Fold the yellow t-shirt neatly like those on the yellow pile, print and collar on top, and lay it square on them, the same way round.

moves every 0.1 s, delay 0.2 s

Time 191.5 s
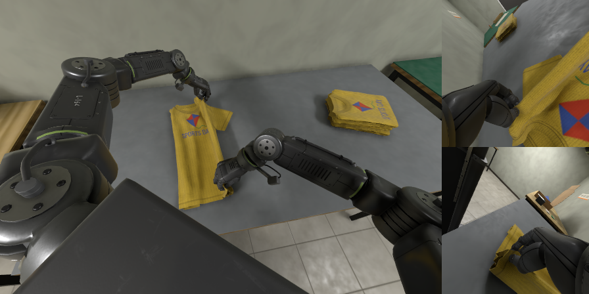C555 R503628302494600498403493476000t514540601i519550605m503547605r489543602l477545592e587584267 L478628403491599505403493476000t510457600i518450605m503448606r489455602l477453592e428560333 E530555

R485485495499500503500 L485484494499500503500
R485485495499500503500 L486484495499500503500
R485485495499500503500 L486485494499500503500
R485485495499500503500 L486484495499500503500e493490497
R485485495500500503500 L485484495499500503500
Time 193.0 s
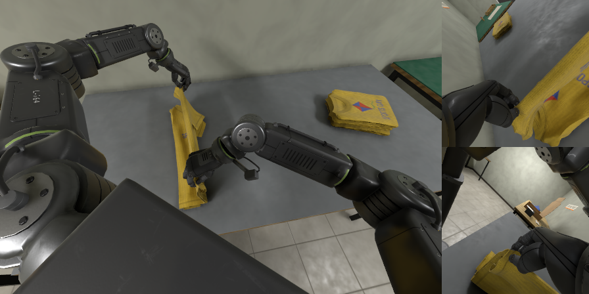C555 R484610297481598495405481476000t514540601i519550605m503547605r490543602l477545592e579581274 L458610398479598502405480476000t510457600i518450605m503448606r489455602l477454592e415550327 E530555

R487488495499500503500e493495505 L487487495
R489489495e495490506 L488489495500500502500
R490491496500500502500e497488506 L490490496500500502500
R491492496e497488506 L491491496500500502500
R493493497500500502500e498489505 L493493497499500502500
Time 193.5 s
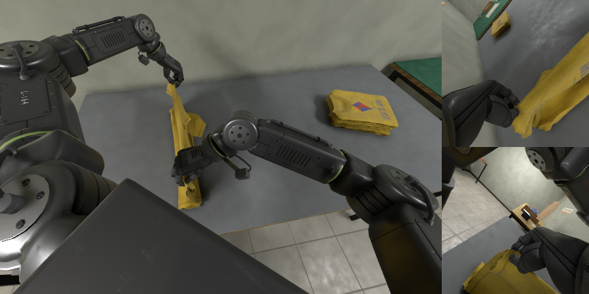C555 R478604296478597494406477476000t514540601i519550605m503547605r490543602l477545592e575579276 L452604396475597501406476476000t510457600i518450605m503448606r489455602l477454592e412549324 E530555

R495494497e499489504 L495494497
R497496497e500491503 L497495498
Re500490503 L498496498
R499498498
hold
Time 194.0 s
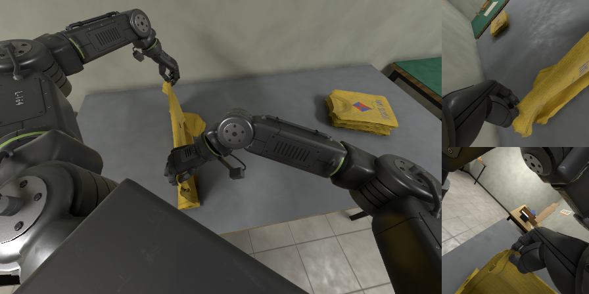C555 R475602295476597494406475476000t514540601i519550605m503547605r490543602l477545592e575574278 L449602395473596500406474476000t510457600i518450605m503448606r489455602l477454592e411548324 E530555

hold
R500500498
hold
hold
hold
hold
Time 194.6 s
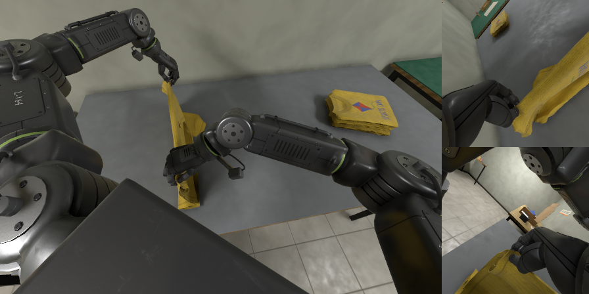C555 R474602295475597494406475476000t514540601i519550605m503547605r490543602l477545592e575572279 L449601395473596500406474476000t510457600i518450605m503448606r489455602l477454592e411548323 E530555

hold
R502500499 L501499499
R503500499 L503500499
R505500499 L504500499
R506500499 L505500499500500501500
R507501500500500501500 L506501500
R508502500 L508502500
R509503500 L509503501
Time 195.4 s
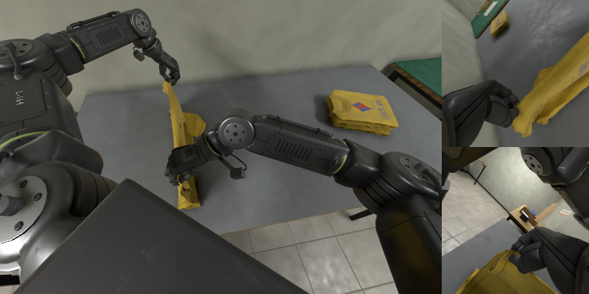C555 R475602295475597494406475476000t514540601i519550605m503547605r490543602l477545592e576573279 L450602395473596500406474477000t510457600i518450605m503448606r489455602l477454592e411548324 E530555

R510503500 L510503501
R511504501 L511504501
R512505501500500501500 L512505501500500501500
R513507501 L513506501
R513509501499501501500 L513508501
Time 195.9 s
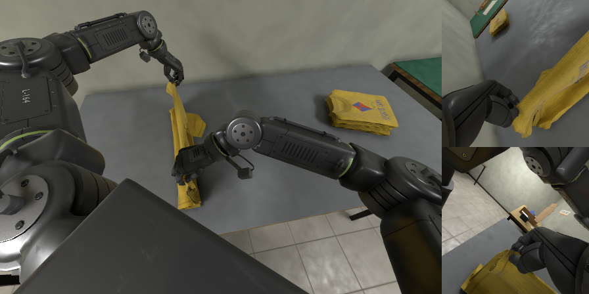C555 R479603296475597494407474476000t514540601i519550605m503547605r489543602l477545592e579574277 L453603396472596500407473477000t510457600i518450605m503448606r489455602l477454592e414548326 E530555

R513510501 L513510502
R513511502 L512511502500500501500
R512512502500500501500 L512512502
R512513501 L512512501
R512513501 L512512501500500501500
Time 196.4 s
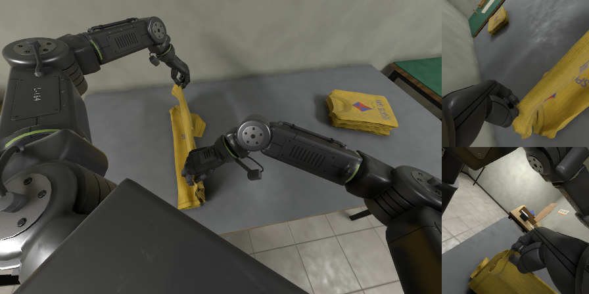C555 R484607297473596493407473477000t514540601i519550605m503547605r489543602l477545592e582577274 L458607398471596500407472477000t510457600i518450605m503448606r489455602l477454592e417549328 E530555

R512514501500500501500 L512512501i498521490
R511514501 L511512501
R511514501 L511513501500500501500e512503507
R510514501500500501500 L510513501e513503507
R510514501 L510513501e513503506
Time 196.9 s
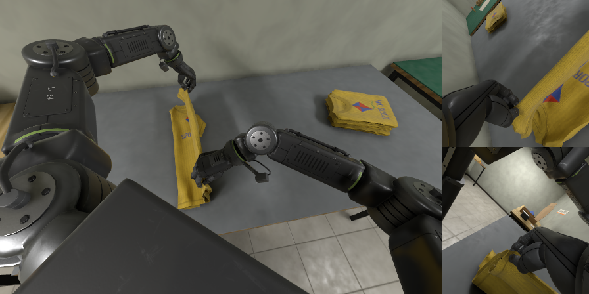C555 R489613298472596493407471477000t514540601i519550605m503547605r489543602l477545592e585582270 L463613399470595499407471477000t510457600i518450605m503448606r489455602l477454592e422551331 E530555

R510514501 L509514501500500501500
R510514501 L510514501
R510514501500500501500e503505495 L510514501
R510514501 L510513501501500501500
R510514500 L510513501
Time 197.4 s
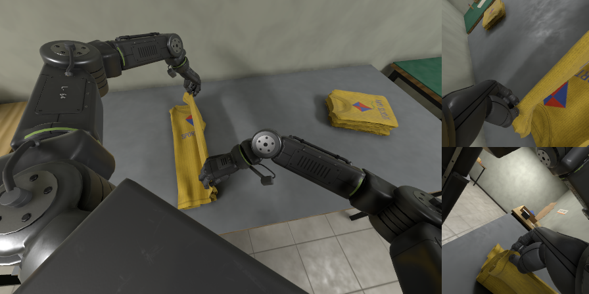C555 R493619300471595493407470477000t514540601i519550605m503547605r490543602l477545592e587585267 L467619400469595499408470477000t510457600i518450605m503448606r489455602l477454592e426553333 E530555

R511513501499500501500 L510513501500500501500
R511513501 L511513501500500501500
R512513501 L512512502
R512513501 L512512502
R512512501500500501500 L512511502500500501500
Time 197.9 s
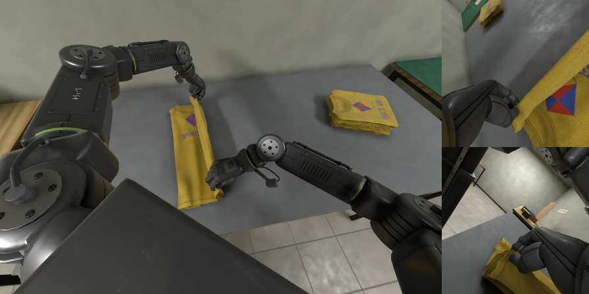C555 R497625300470595492408469477000t514540601i519550605m503547605r489543602l477545592e588588265 L471626401468595499408468477000t510457600i518450605m503448606r489455602l477454592e431556335 E530555

R513511502 L513511501
R513510502 L513510501
R514510502500500501500 L514509502500500501500
R514509502 L514508502
R514508502 L514507502
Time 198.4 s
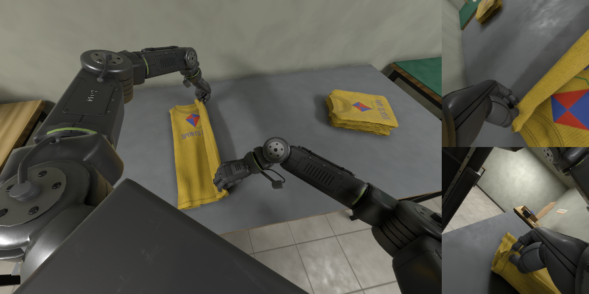C555 R502631302469595492408468477000t514540601i519550605m503547605r489543602l477545592e589590262 L476631402467594499408467477000t510457600i518450605m503448606r489455602l477454592e438559336 E530555

R514507501 L514506501
R513506501500500501500 L512505501500500501500
R511505501 L511504501
R510504501 L510503501
R509503501 L509502501
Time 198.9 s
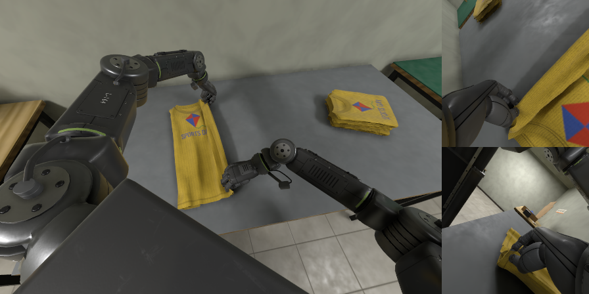C555 R508634303468594492409466477000t514540601i519550605m503547605r489543602l477545592e591592259 L482634404466594498409466477000t510457600i518450605m503448606r489455602l477454592e445562338 E530555

R508502501 L508502500
R507501500 L506501500
R505501500 L505501499
R504501499 L504500499
L503499499
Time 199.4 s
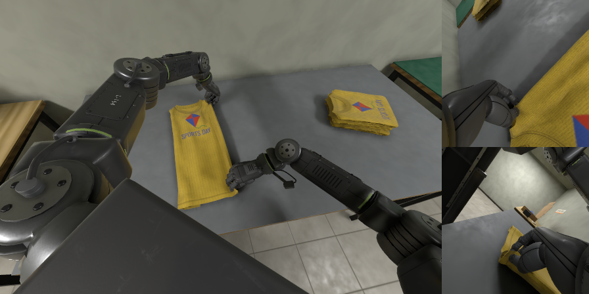C555 R511636304467594492409466477000t514540601i519550605m503547605r489543602l477545592e591592258 L486636405465594498409466477000t510457600i518450605m503448606r489455602l477454592e451564338 E530555

hold
R501499499
hold
hold
hold
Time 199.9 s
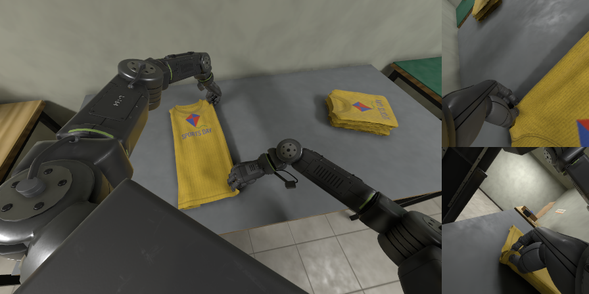C555 R512636304467594492409466477000t514540601i519550605m503547605r489543602l477545592e592592258 L487636405465594498409466477000t510457600i518450605m503448606r489455602l477454592e452564338 E530555

R501500499 L501499498501500501500
R503500500t504529480 L503499498
R505500501500500499500t503521488i498482493m501494497r500502500l500502500 L505498499501499499500t506483491i498516494m501510496r500499500l500498500
R506499501501500497500t500504498i498492497m501499499r500505500l500505500 L506498499501499496500t503501500i499506498m500505498r500496500l500495500
R506499500501500495500t498486503i498504500m501507501r500510500l500510500 L505498499501500495500t502517504i499497500m500498499r500492500l500493500
R504499499502500495500t498488503i495501500m501502501r500505500l500505500 L504499499501500494500t503516505i500499500m500501499r500495500
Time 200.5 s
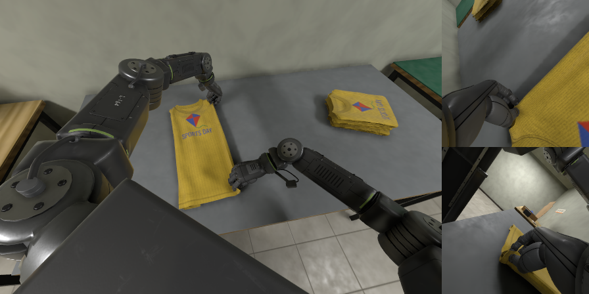C555 R513636305468594491409467477000t515540602i522549605m503547605r489544602l477546592e592592258 L488636405466594499409466476000t510457600i518450605m504448606r489454602l477453592e452564338 E530555

R504499499502500494500t499482503i497506500m500507500r500508500l500507500e503491505 L504499499502500494500t503522504i500492500m500494499r500492500l500492500
R504499500502500494500t500492501i499502500m500501500r500502500l500502500e503490505 L504499499502500494500t501510502i500497500m500498500r500497500l500496500
R504499500501500494500t500492500i500507500m500506500r500507500l500507500 L503498499502500494500t500509500i500493500m500493500r500492500l500492500
R504500500501500494500t500500499i500501500m500501500r500502500l500502500 L503498499501500494500t499501500i500498501m500498501r500497500l500497500
R504499500502500494500t500495500i500506500m500506500r500507500l500507500 L504498499501500495500t499505500i500493501m500493501r500493500l500493500
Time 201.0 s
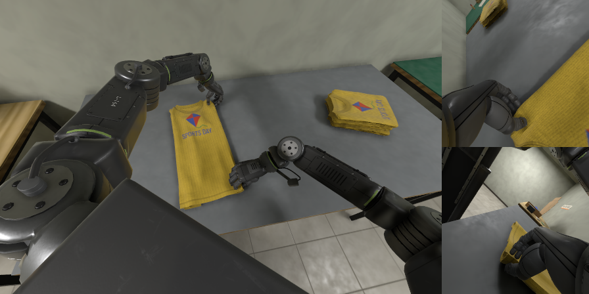C555 R515636305475597494406475476018t512524605i517554605m503554605r489554602l477555592e593589259 L490636406474596501406475476021t513479605i518445605m503445605r489445602l477443592e450565338 E530555

R505499500502500495500t500499500i500502500m500502500r500502500l500502500 L505499499502500495500t500501500i500498500m500498500r500498500l500498500
R506498500502500495500t500493500i500507500m500507500r500507500l500507500 L506498499502500494500t500506500i500493500m500493500r500493500l500493500
R507498500501500494500t500498500i500501500m500502500r500501500l500501500 L507498499502500494500t500501500i500499500m500499500r500499500l500499500
R508497501501500494500t500493500i500506500m500506500r500506500l500506500 L508497500502500494500t500506500i500494500m500494500r500494500l500494500
R509497501502500494500t500492500i500508500m500508500r500508500l500508500 L508496500501500494500t500506500i500495500m500494500r500494500l500495500
